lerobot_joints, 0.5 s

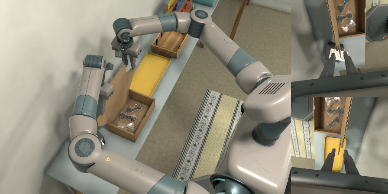R joints 94 34 -86 83 -93 102 -46, 693 -258 241, 1 -14 -99, 100 7 0, 30. L joints 95 10 -88 75 -90 102 -23, 675 31 242, 0 14 -99, -100 -6 -1, 30. Torso joints 708. Camera 177 488 1242, 29 -50 -82, -87 -49 0
{"right_j1.pos": 93.9, "right_j2.pos": 34.2, "right_j3.pos": -85.9, "right_j4.pos": 83.0, "right_j5.pos": -93.3, "right_j6.pos": 102.0, "right_j7.pos": -45.8, "right_grip.pos": 23, "left_j1.pos": 95.1, "left_j2.pos": 10.4, "left_j3.pos": -87.6, "left_j4.pos": 74.5, "left_j5.pos": -89.7, "left_j6.pos": 101.8, "left_j7.pos": -22.6, "left_grip.pos": 23, "t1.pos": 708.0}

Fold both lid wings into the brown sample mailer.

{"right_j1.pos": 90.5, "right_j2.pos": 34.9, "right_j3.pos": -87.0, "right_j4.pos": 83.8, "right_j5.pos": -95.7, "right_j6.pos": 98.8, "right_j7.pos": -45.7, "right_grip.pos": 23, "left_j1.pos": 91.9, "left_j2.pos": 11.7, "left_j3.pos": -89.3, "left_j4.pos": 76.5, "left_j5.pos": -92.1, "left_j6.pos": 98.8, "left_j7.pos": -22.6, "left_grip.pos": 23, "t1.pos": 708.0}
